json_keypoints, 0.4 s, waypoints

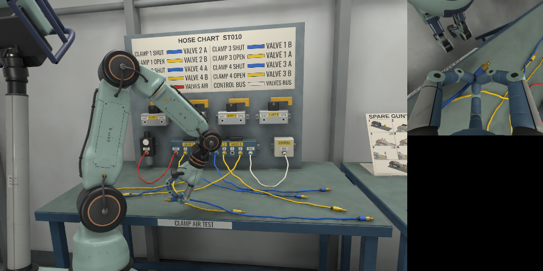R 197 -148 53, 0 49 -87, 86 44 25, 4, tips 0 -11 132, 9 5 128, -6 6 133. Base. Camera -706 -402 463, 97 16 -19, 15 -99 -4
{"arm": {"points": [197.1, -207.3, 157.4, 186.8, -153.6, 49.9, 207.8, -142.8, 56.0], "thumb": [0.0, -10.8, 132.0], "index": [9.5, 5.2, 127.8], "middle": [-6.5, 6.3, 133.4]}, "base": [0.0, 0.0, 0.000]}

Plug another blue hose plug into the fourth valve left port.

{"arm": {"points": [207.0, -210.2, 163.7, 203.1, -154.4, 57.1, 220.9, -146.8, 62.2], "thumb": [0.0, -7.5, 130.5], "index": [11.3, 6.3, 129.5], "middle": [-1.3, 0.3, 129.0]}}
